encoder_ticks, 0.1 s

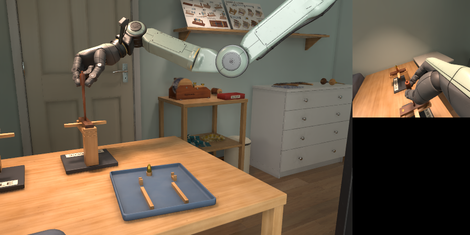R joints 21 43 69 42 -75 10, 828 -87 1054, 15 69 -71, 98 -22 -1, 2, tips 19 41 148, 21 70 150, 8 54 76, -14 51 67. Torso joints 671. Base. Camera 641 797 1124, -10 -97 -20, -99 10 0
2292,2533,2833,2528,1195,2162,2,19,41,148,21,70,150,8,54,76,-14,51,67,671,0,0,2048

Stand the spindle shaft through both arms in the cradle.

2292,2526,2815,2532,1213,2145,0,22,55,144,24,54,144,8,54,76,-14,51,67,671,0,0,2048
